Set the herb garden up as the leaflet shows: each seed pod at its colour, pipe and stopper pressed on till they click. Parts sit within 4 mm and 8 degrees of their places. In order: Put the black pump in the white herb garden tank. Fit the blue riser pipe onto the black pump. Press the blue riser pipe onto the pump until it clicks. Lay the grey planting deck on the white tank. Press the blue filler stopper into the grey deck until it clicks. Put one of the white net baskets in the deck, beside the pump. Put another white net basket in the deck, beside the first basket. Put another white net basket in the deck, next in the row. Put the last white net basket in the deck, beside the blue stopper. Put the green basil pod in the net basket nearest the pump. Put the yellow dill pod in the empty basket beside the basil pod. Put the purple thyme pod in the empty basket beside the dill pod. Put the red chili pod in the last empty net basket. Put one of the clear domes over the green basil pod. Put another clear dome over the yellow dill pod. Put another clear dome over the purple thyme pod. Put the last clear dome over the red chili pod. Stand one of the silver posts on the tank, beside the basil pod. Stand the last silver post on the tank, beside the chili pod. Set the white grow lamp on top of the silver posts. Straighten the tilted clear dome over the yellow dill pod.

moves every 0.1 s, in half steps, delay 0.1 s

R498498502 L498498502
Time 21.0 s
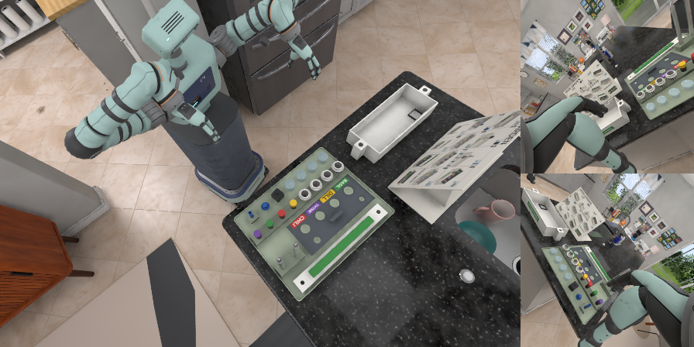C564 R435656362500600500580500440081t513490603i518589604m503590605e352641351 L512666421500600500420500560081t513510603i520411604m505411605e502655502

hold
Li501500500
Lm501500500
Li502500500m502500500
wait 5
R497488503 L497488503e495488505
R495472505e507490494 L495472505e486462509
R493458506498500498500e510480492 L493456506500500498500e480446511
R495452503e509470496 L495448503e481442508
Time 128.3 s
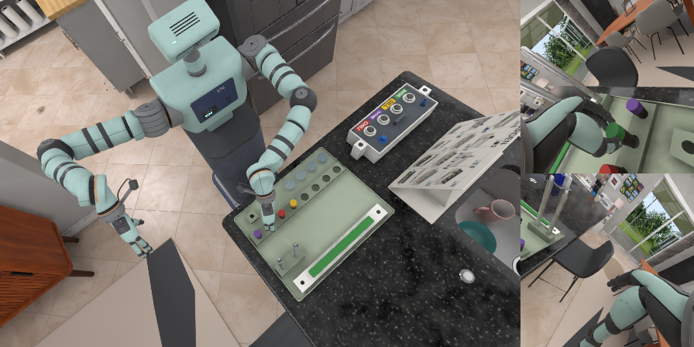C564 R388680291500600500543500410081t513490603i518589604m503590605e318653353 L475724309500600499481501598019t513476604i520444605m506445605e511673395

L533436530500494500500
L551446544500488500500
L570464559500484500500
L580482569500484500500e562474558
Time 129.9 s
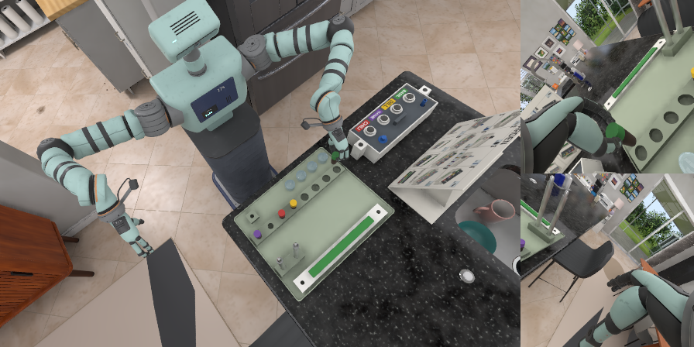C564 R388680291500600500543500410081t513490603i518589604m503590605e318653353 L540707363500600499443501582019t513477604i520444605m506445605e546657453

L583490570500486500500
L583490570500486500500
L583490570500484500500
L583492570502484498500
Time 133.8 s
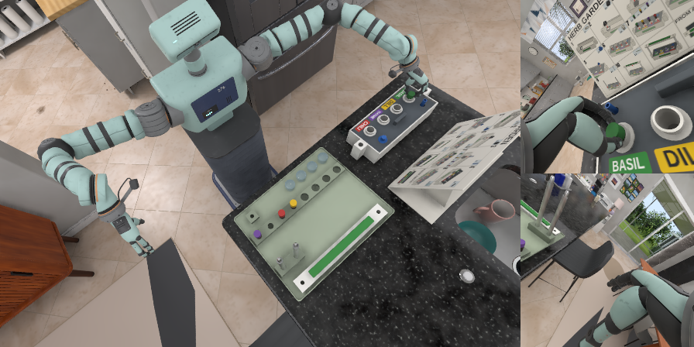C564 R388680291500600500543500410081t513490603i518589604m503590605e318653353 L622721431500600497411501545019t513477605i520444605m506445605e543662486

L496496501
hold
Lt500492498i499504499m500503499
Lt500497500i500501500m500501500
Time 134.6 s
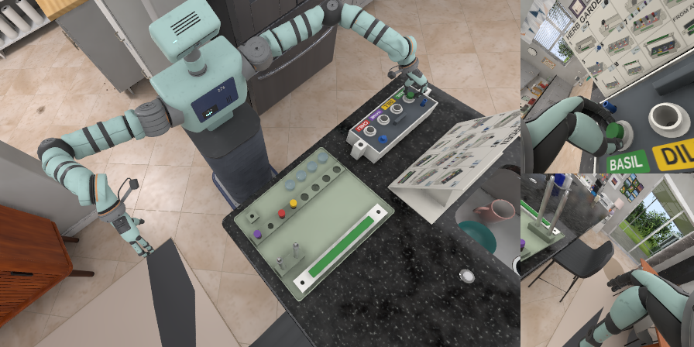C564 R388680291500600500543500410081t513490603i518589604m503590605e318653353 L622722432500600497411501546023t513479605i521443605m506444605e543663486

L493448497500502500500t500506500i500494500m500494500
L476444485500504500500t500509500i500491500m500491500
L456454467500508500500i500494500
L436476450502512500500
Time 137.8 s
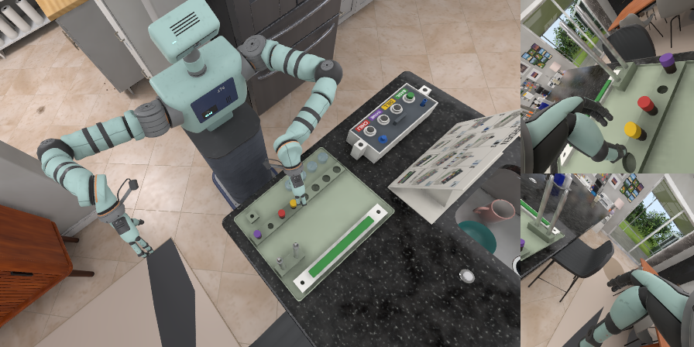C564 R388680291500600500543500410081t513490603i518589604m503590605e318653353 L500721329500600500468500595042t513488605i521434605m505433606e532666414

hold
hold
hold
hold
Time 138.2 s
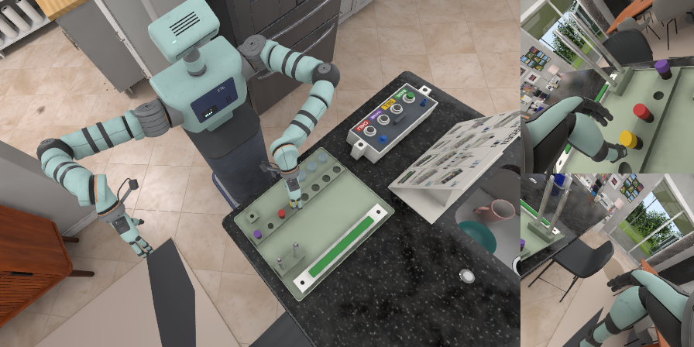C564 R388680291500600500543500410081t513490603i518589604m503590605e318653353 L497721327500600500469500595042t513488605i521434605m505433606e530666412

hold
hold
L503496503
hold
hold
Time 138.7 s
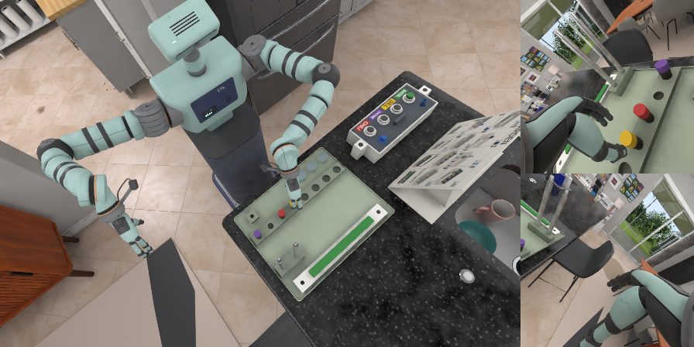C564 R388680291500600500543500410081t513490603i518589604m503590605e318653353 L497721327500600500469500595042t513488605i521434605m505433606e530666412

L501498504
hold
L501508504t500494500i499505500m500505500
L501530504
L498542502t500494500i500505500m500505500
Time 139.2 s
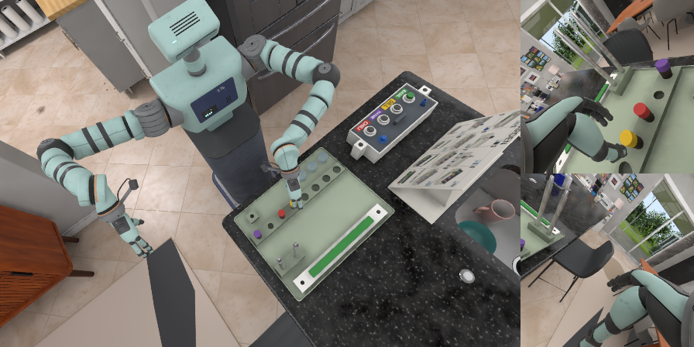C564 R388680291500600500543500410081t513490603i518589604m503590605e318653353 L498722328500600500469500595040t513487605i520435605m505434606e531667413

L500542502t500495499i500504500m500506499
L500528502t500495499i500504500
L501510504t500495500i500504500m500505500
Li500504500m500504500
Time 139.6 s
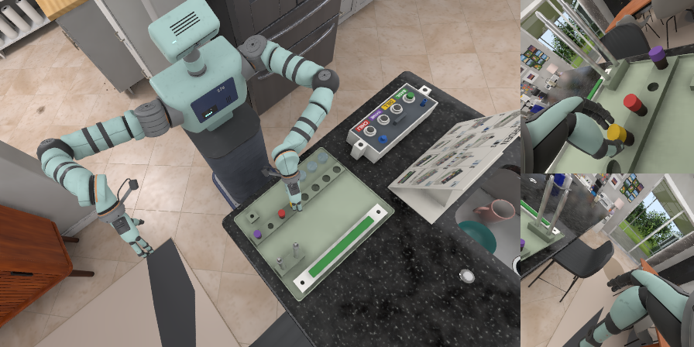C564 R388680291500600500543500410081t513490603i518589604m503590605e318653353 L498731327500600500469500595026t513480604i520441605m505442605e530672412

Lt500497500i500504500m500504500
Lt500501500i500499500m500505500
L500498502t500497499i500501500m501500500
Lt500492498i499503499m500501499
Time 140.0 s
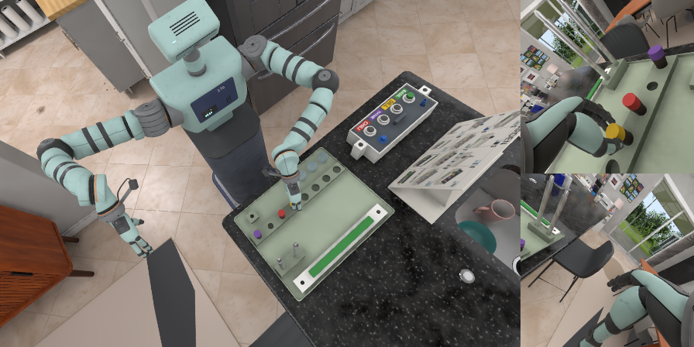C564 R388680291500600500543500410081t513490603i518589604m503590605e318653353 L498732328500600500469500595022t513479605i520444605m505446605e531672412

Lt500490498i499504499m500502499
Lt500493499
Lt501493499m500503499
Lt501493498i500504499
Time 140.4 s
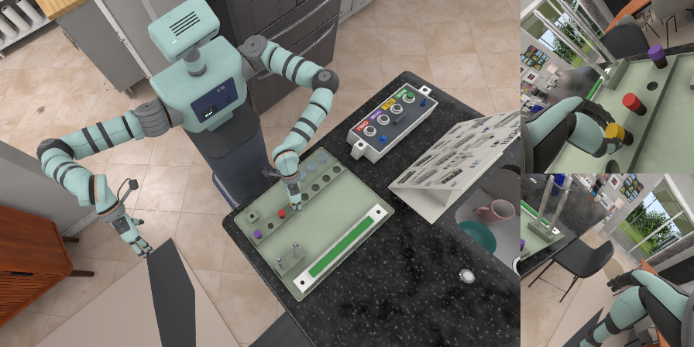C564 R388680291500600500543500410081t513490603i518589604m503590605e318653353 L498732327500600500469500595020t513477604i520444605m505445605e530673412

Lt501492498
L501484504
L501462504m500504498
L506444509
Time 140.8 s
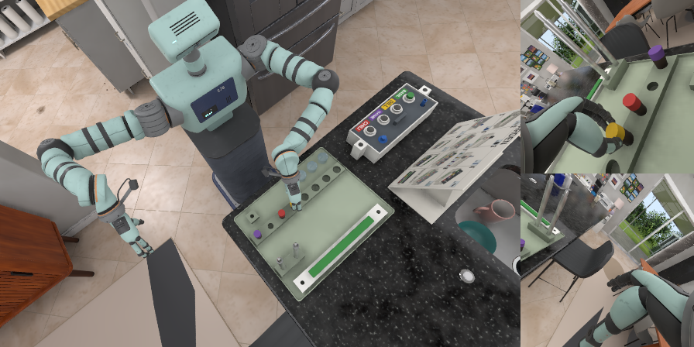C564 R388680291500600500543500410081t513490603i518589604m503590605e318653353 L498731327500600500469500595020t513477604i520444605m505445605e531672412

L516436517500498500500
L536442533500492500500
L560462552500488500500m500503499
L575476564500486500500
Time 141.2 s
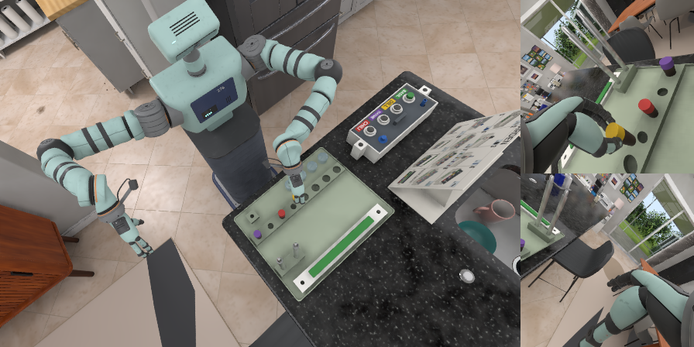C564 R388680291500600500543500410081t513490603i518589604m503590605e318653353 L502718331500600500467500594020t513477604i520444605m505445605e534664417

L580482569500486502500t501490498i499505499m500504499
L582484568500486500500
L582484568500486500500t501489497i499506498m500505498
L581484571502486500500
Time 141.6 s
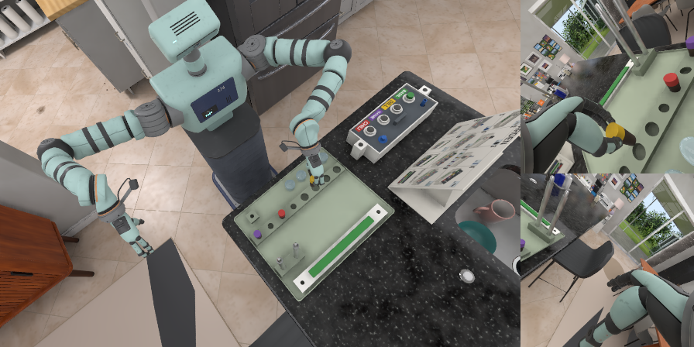C564 R388680291500600500543500410081t513490603i518589604m503590605e318653353 L519714345500600499457501590020t513477604i520444605m505445605e542661434

L580484569502486500500e517486580
L580484569500486500500e510484576
L580482569500486500500
L580484569502484500500
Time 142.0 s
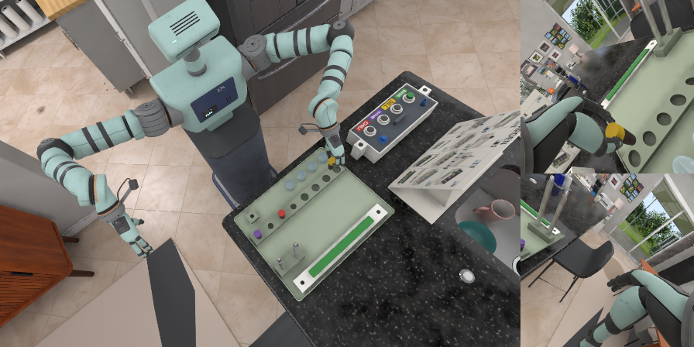C564 R388680291500600500543500410081t513490603i518589604m503590605e318653353 L537711361500600499447501585019t513477604i520444605m506445605e546658452

L580484569502484500500
L580484569500484500500
L580484567500482500500
L580484567502482500500
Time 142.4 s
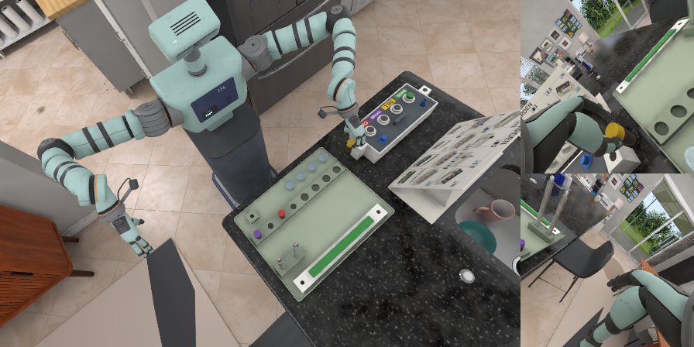C564 R388680291500600500543500410081t513490603i518589604m503590605e318653353 L555708376500600499438501578019t513477604i520444605m506446605e546657469

L580484567502482500500
L580484567500484500500
L580484569500484498500
L580484569500486498500
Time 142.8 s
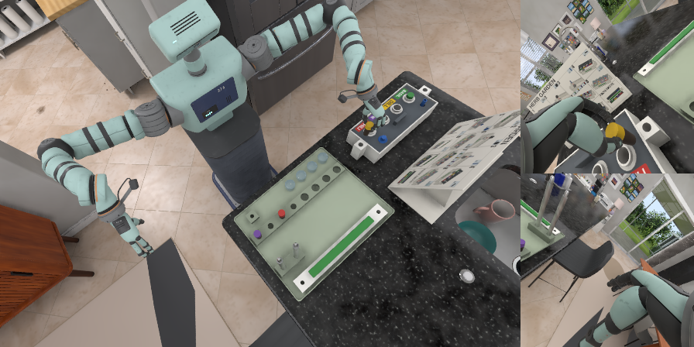C564 R388680291500600500543500410081t513490603i518589604m503590605e318653353 L573705391499600499428500569019t513477604i520444605m506446605e543656481

L580486569502486500500
L578484567502486500500
L578484567500486498500
L576490566500486498500
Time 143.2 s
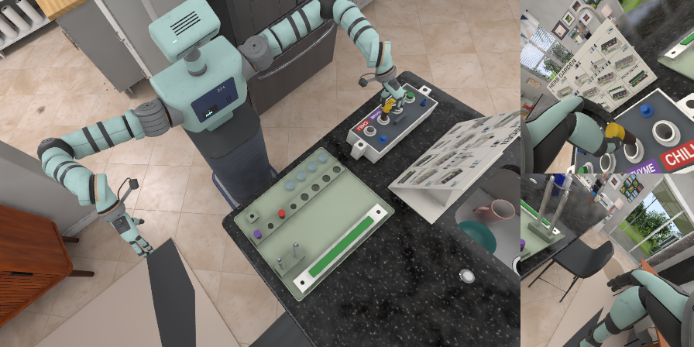C564 R388680291500600500543500410081t513490603i518589604m503590605e318653353 L591702406500600500421500561019t513477604i520444605m506446605e541656488

L570502561500486500500
L553516546500490500500
L527528523
L508524507502498498500
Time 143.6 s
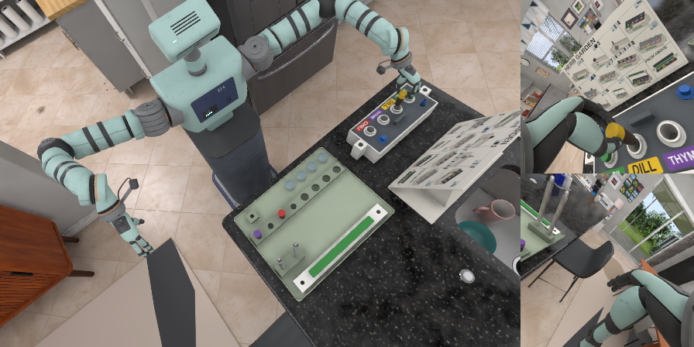C564 R388680291500600500543500410081t513490603i518589604m503590605e318653353 L606703419499600499415500553019t513477604i520444605m506446605e540657490

L498510502
hold
hold
hold
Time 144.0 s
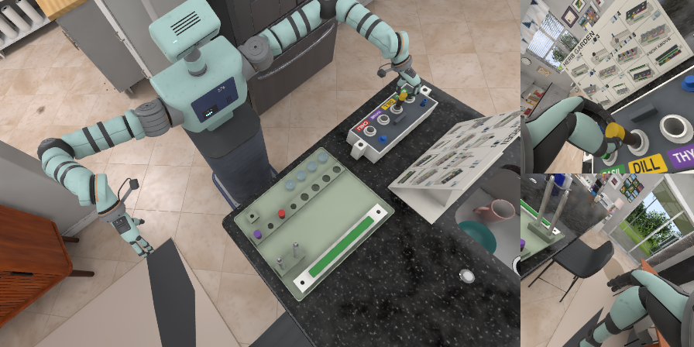C564 R388680291500600500543500410081t513490603i518589604m503590605e318653353 L607707420500600500415500552019t513477604i520444605m506446605e541658490

hold
hold
L498496498
hold
hold
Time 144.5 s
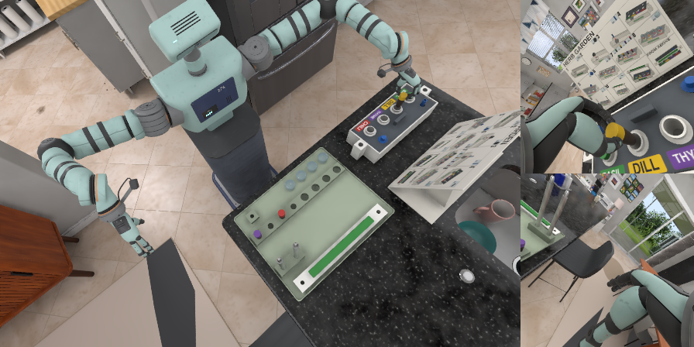C564 R388680291500600500543500410081t513490603i518589604m503590605e318653353 L607707419500600500415500552019t513477604i520444605m506446605e541658489

hold
L498508502498500500500
L498520502
L498530502
L500536500
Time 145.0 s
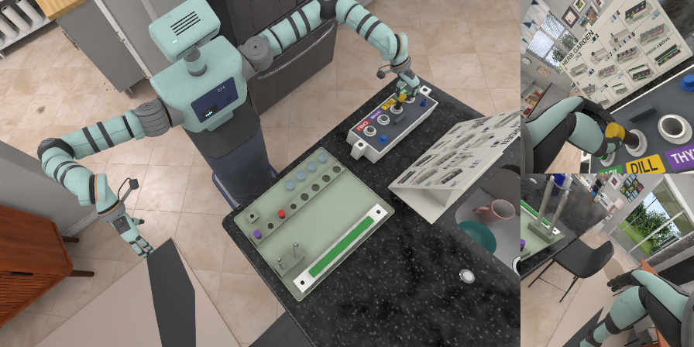C564 R388680291500600500543500410081t513490603i518589604m503590605e318653353 L607709419500600499415500552019t513477604i520444605m506446605e541658490

L500538500e504502491
L498536500
L496530501
L498526502
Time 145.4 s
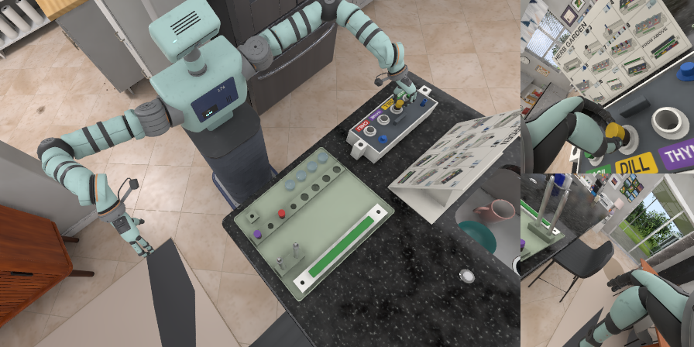C564 R388680291500600500543500410081t513490603i518589604m503590605e318653353 L607718419500600499415500552019t513477604i520444605m506446605e542659488

L498514502
hold
hold
hold
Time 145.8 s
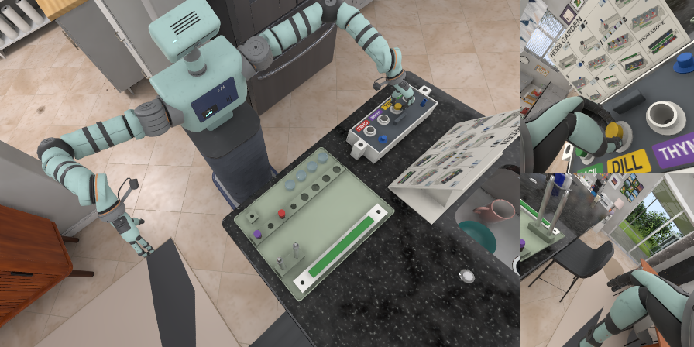C564 R388680291500600500543500410081t513490603i518589604m503590605e318653353 L607722419500600499415500552019t513477604i520444605m506446605e542660488

Lt501495499i500503500m500503500
L498496502500502500500t500499500i500501500m500501500
L498496502500504500500t500501500i500499500m500499500
L498492500t500501500i500498500m500498500
L498470500t500502500i500498500m500497500
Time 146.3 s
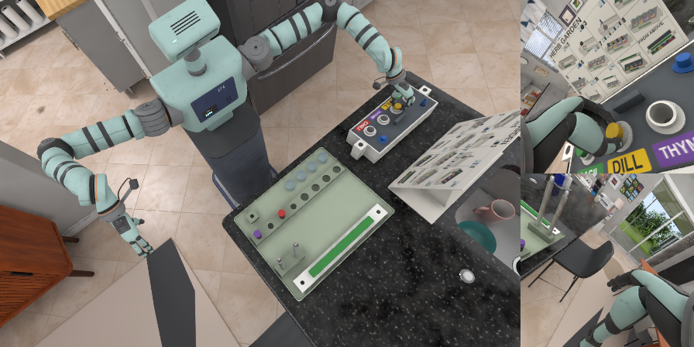C564 R388680291500600500543500410081t513490603i518589604m503590605e318653353 L607722419500600499416500554022t513478605i520443605m506445605e542660488

L493448497500502500500t500503500i500497500m500497500
L476444485500506500500t500508500i500492500m500491500
L456454469500508500500t500508500
L436474450500512500500m500494500
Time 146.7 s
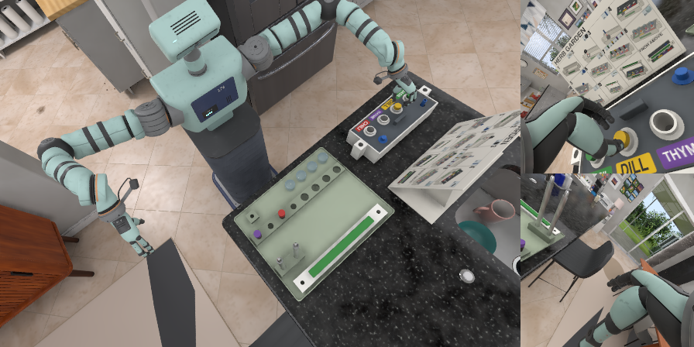C564 R388680291500600500543500410081t513490603i518589604m503590605e318653353 L605714417500600499417500556030t513482605i521439605m506440605e541658489

L421496439500514500500
L419504436498514500500
L419504436498514500500m500499500
L417504436500514500500
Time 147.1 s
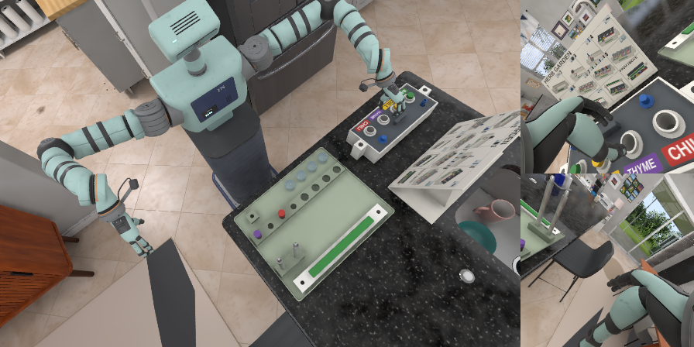C564 R388680291500600500543500410081t513490603i518589604m503590605e318653353 L589712404500600499423501563041t513487605i521434605m506434605e542657487

L417504436500514502500
L417502436500514502500e512500459
L417502436500514500500e511498448
L419504436500514500500
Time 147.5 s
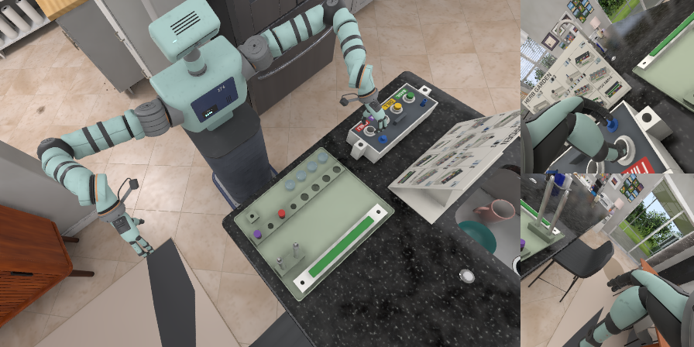C564 R388680291500600500543500410081t513490603i518589604m503590605e318653353 L571713390500600499430500571042t513488605i521434605m506433605e544658480

L419504438500514500500
L417504438498514500500
L419502438498514500500
L419504436500514502500
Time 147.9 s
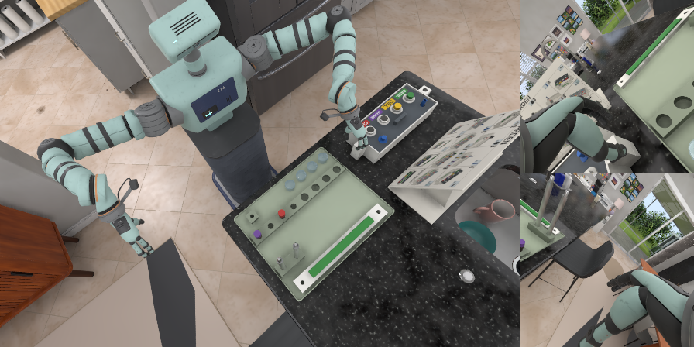C564 R388680291500600500543500410081t513490603i518589604m503590605e318653353 L553715375501600499438501578042t513488605i521434605m506433605e547659467

L419504436500514502500
L419502438498514500500
L419504438498512500500e487502421
L419504438500512500500
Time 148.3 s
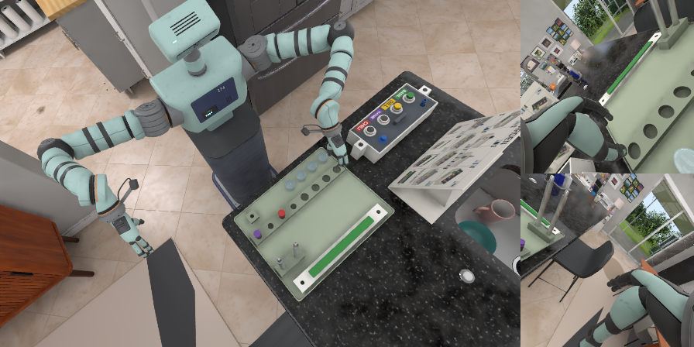C564 R388680291500600500543500410081t513490603i518589604m503590605e318653353 L535716359500600500447500585042t513488605i521434605m506433605e547661450

L417502438500514500500
L417504438498514500500
L419504438498514500500
L421502439498514500500
